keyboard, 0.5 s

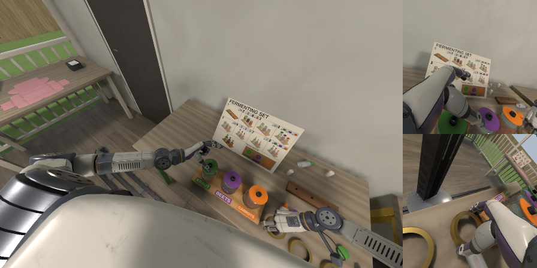R 336 733 36, 0 100 0, -100 0 5, 83, tips 15 -1 125, 24 96 126, 6 96 125, -10 43 56, -22 42 51. L 59 536 281, 85 44 -29, -43 28 -86, 96, tips 15 11 123, 24 -105 125, 6 -104 125, -10 -40 66, -21 -39 60. Base. Head 20 52. Camera 768, 0 79 61, 100 0 0

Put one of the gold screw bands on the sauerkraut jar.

R> a15 r109 w14 q2 x15 L> d3 f9 s2 k5 q10 l8
